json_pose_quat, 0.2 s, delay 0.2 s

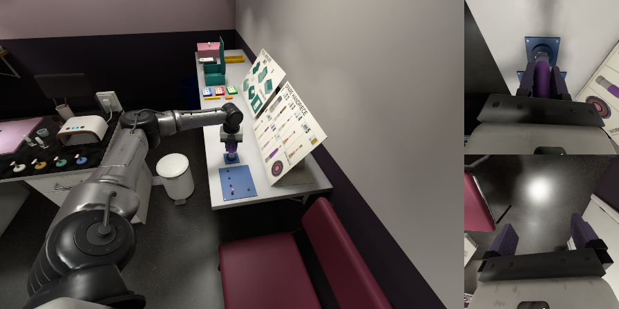R 443 -438 21, 0 0 -100, 0 -100 0, 94. L 450 628 79, -1 0 -100, 91 -42 -1, 27. Base. Head 65 46. Camera 194 73 663, 30 63 -72, 91 -43 0
{"right": {"position": [0.443, -0.438, 0.021], "rotation": [0.000, 1.000, 0.000, 0.000], "gripper": 0.094}, "left": {"position": [0.450, 0.628, 0.079], "rotation": [0.003, -0.844, -0.537, 0.005], "gripper": 0.027}, "base": [0.000, 0.000, 0.000], "head": [1.132, 0.803]}

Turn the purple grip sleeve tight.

{"left": {"position": [0.450, 0.627, 0.079], "rotation": [-0.003, -0.995, -0.097, 0.002], "gripper": 0.000}}
